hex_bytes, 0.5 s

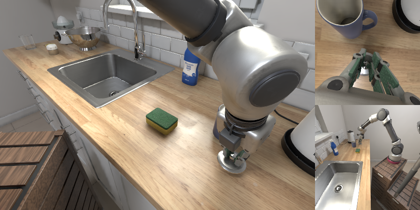R 191 319 243, 28 94 21, 60 0 -80, 19. Camera 1297, 0 60 80, 100 0 0

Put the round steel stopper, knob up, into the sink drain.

7CD29F65D8888036D5FF1
